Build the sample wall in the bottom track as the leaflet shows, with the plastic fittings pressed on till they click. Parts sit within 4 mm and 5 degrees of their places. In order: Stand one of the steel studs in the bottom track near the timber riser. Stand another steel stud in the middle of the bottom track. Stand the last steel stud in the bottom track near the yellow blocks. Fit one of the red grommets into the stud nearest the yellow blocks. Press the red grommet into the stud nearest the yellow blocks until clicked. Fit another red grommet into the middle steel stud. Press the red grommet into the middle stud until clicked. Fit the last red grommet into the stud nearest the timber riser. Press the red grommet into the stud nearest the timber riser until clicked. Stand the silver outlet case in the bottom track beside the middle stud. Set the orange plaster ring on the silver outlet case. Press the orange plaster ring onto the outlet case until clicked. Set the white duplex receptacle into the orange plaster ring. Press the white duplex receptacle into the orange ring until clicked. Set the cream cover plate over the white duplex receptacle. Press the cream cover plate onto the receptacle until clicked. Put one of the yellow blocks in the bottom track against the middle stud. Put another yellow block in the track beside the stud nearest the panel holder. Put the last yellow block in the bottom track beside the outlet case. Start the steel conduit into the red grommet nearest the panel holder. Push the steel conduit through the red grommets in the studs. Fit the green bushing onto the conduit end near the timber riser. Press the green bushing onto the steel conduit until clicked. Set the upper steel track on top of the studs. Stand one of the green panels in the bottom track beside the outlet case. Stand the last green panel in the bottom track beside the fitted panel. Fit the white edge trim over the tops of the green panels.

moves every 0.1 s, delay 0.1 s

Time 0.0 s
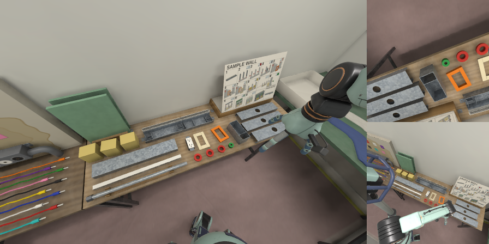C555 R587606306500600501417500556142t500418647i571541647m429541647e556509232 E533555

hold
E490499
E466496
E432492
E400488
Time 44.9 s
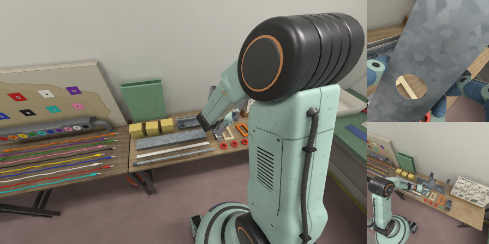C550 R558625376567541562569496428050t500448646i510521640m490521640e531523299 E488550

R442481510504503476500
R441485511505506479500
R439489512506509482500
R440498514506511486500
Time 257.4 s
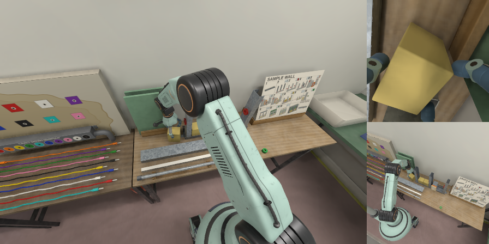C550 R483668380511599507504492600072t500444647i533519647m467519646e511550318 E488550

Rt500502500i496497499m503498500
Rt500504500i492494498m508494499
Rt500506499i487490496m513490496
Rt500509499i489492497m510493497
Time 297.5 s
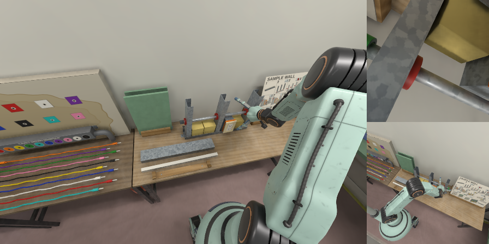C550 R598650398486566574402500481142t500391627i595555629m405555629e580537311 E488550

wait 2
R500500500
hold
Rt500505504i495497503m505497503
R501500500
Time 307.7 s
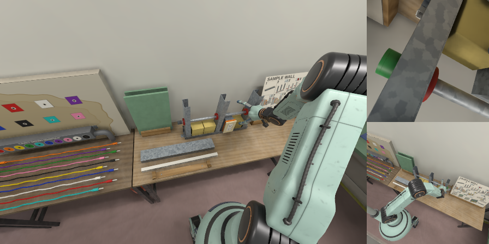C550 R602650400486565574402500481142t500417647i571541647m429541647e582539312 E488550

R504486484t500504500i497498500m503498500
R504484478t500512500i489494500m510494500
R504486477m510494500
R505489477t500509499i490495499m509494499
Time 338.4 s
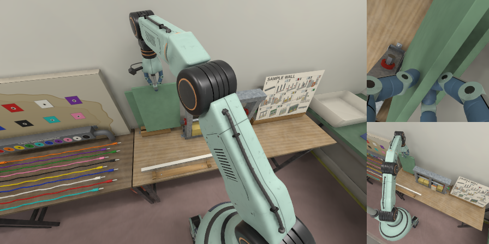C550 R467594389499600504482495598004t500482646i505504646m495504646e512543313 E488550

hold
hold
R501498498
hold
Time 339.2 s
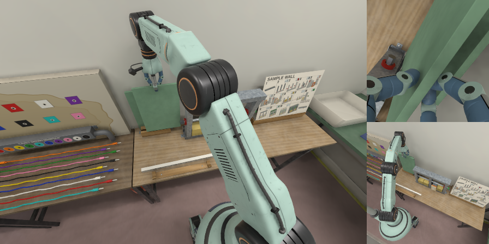C550 R467594389499600504482495598004t500482646i505504646m495504646e512543312 E488550

R501497500
R503497500
R505498500
R508498501
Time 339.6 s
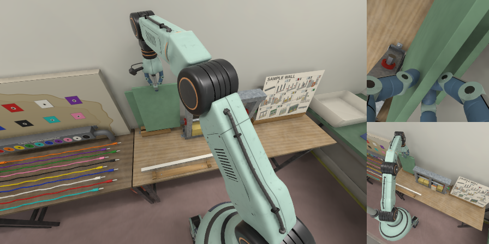C550 R467594389499600504482495598004t500482646i505504646m495504646e512542312 E488550

R513498502
R519498503
R526498504
R532497506
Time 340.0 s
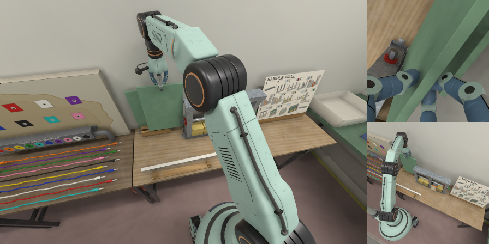C550 R474594391499600505482495598004t500482646i505504646m495504646e515540312 E488550

R539498507
R545498509
R550498510
R553498510
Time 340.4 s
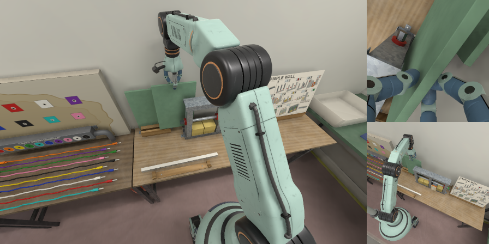C550 R492594394499600505482495598004t500482646i505504646m495504646e524535311 E488550

R555499511
R555498511
R557498512
R556498511
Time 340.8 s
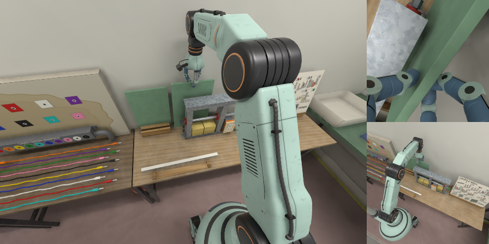C550 R519594400499600505482495598004t500482646i505504646m495504646e537532311 E488550

R556499511
R556498511
R556498511500499500500
R556499511
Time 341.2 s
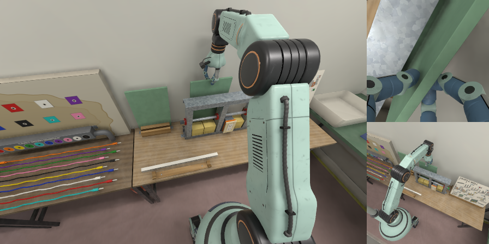C550 R540595404499600505482495598004t500482646i505504646m495504646e544533314 E488550

R554499511
R551499511
R547498510
R542498508
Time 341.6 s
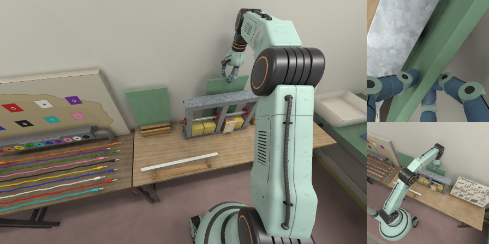C550 R563595409498600505481495598004t500482646i505504646m495504646e554538319 E488550

R535498506
R528499505
R520498504
R514498503
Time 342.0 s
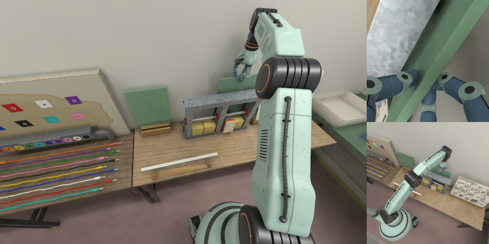C550 R579595412498600505481495598004t500482646i505504646m495504646e563547324 E488550

R509498501
R505498500
hold
hold
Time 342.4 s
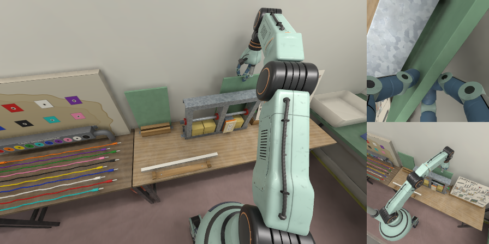C550 R581595412499600505481495598004t500482646i505504646m495504646e564549325 E488550

R500497499
hold
R500498499500501500500
hold
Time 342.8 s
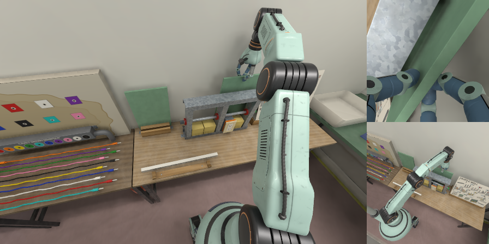C550 R581595412499600505481495598004t500482646i505504646m495504646e564549325 E488550

hold
hold
hold
hold
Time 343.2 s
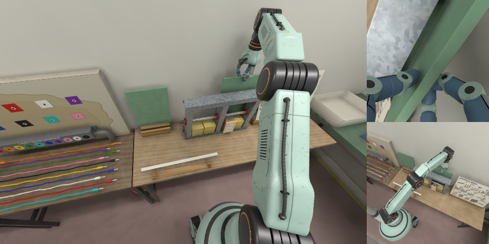C550 R581595412499600505482495598004t500482646i505504646m495504646e564548325 E488550

hold
R500498498500499500500
R500499498
R500501498
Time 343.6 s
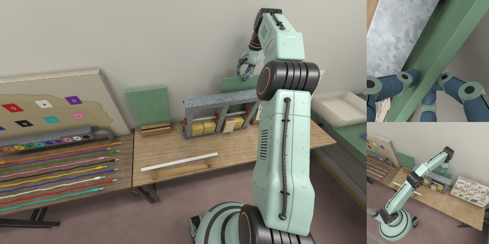C550 R581596412499600505481495598004t500482646i505504646m495504646e564548325 E488550

R500502498
R500503499
R500505499
R500505499
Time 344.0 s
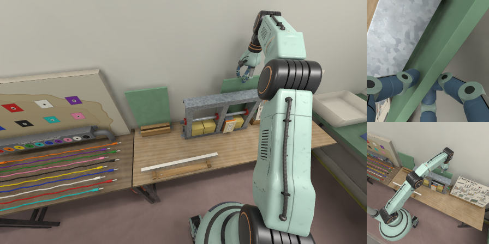C550 R582598412499600505481495598004t500482646i505504646m495504646e564547324 E488550

R499504499
hold
R500499499
hold
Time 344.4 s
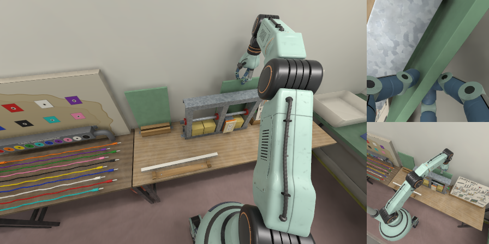C550 R581600412499600505481495598004t500482646i505504646m495504646e564546324 E488550

hold
R501504497501499501500
R503510495
R505513494502500500500
R505512494503500500500
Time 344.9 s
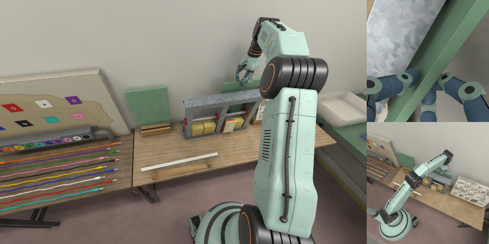C550 R582604411498600506480493598004t500482646i505504646m495504646e564543321 E488550

R503509495
R502507498501500500500t500523487i473483476m526484477
R500504499t500508497i490494494m510494494
R500500499t500499500i501500500m499500500
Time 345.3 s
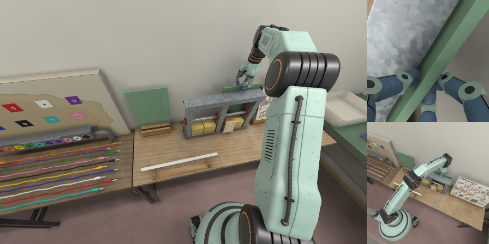C550 R584609410497600509480491598005t500481646i505504646m495504646e564540319 E488550

Rt500497500i503502500m498502500
Rt500496499i504502499m496502499
Rt500489499i515508500m486508500
Rt500489499m486507500
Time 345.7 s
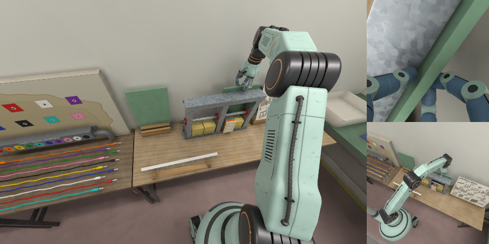C550 R584608409498600509480491598012t500477646i508506646m492506646e564540319 E488550

Rt500495501m488506501
R500499500t500501500i507504500m492504500
R500494500t500504500i504502500
R500488499t500503500i503501500
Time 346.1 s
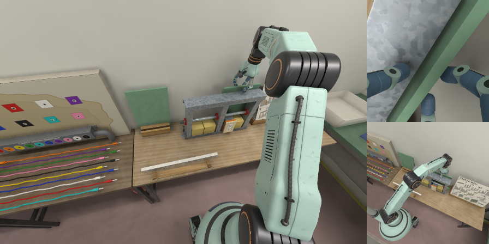C550 R584608409498600509480491598038t500469646i521513647m478513646e564540319 E488550

R500481498
R501476498
R501477498
R500483499m500500501
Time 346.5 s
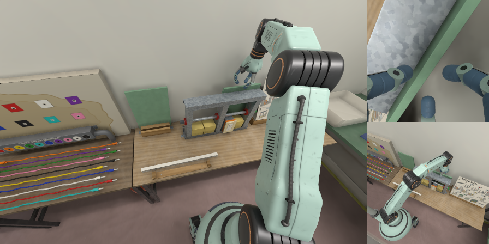C550 R584599409498600509480491598040t500472646i524514647m476514646e564539318 E488550

R500490499
R500497500
hold
hold
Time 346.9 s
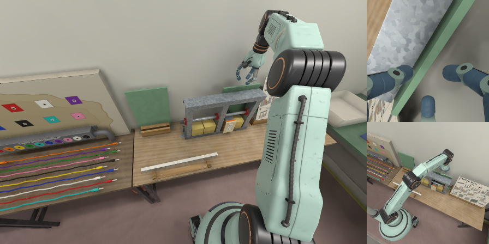C550 R584596408498600509480491598040t500472646i524514647m476514647e564539318 E488550

hold
hold
R499500501
hold
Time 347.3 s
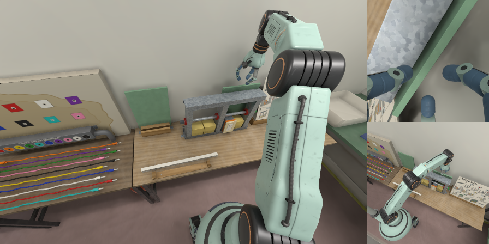C550 R584596408498600509480491598040t500472646i524514647m476514647e564539318 E488550

hold
hold
hold
R496498494500502500500t500503499i496498498m505497498
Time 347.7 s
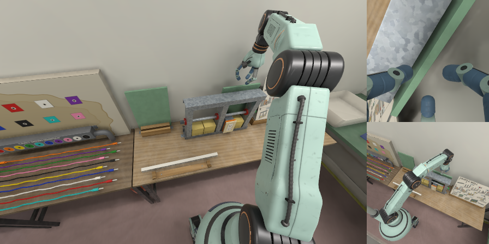C550 R584596409498600509480491598040t500472646i524514647m476514647e564539319 E488550

R489494487499504500500t500511496i486492494m515491494
R478488478498506499500t500505499i493496498m507496498
R467485471498507497500t500511496i486492494m514492493
R457482468499508497500t500495502i507504503m492504503
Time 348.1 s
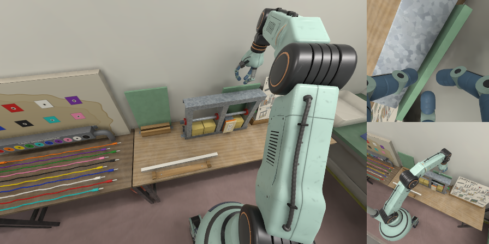C550 R578593403499600508486492599021t500479644i515509643m485509643e561533313 E488550

R450481469500508497500i509505504
R444483473501507497500
R441487478503505497500m495503502
R438490483504502498500t500499501
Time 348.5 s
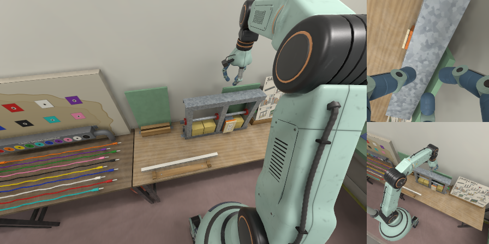C550 R554585389505599509497491600034t500475646i522513646m479512646e548519296 E488550

R436493487504500499500
R437497492504498500500
R437500495504497501500
R436503498503496502500
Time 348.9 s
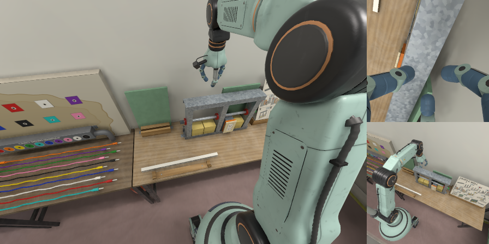C550 R530583385507599515497485599036t500474647i522513647m478513647e541516291 E488550

R435506501503496502500
R435509503503496502500
R436510505503495502500
R439512507503495502500
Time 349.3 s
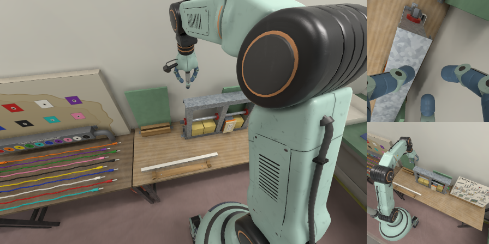C550 R498585386505598520491480598036t500474647i523513647m478513647e529521294 E488550

R438515509504495503500
R438516512504495504500
R439517514504495504500
R447516515504496503500
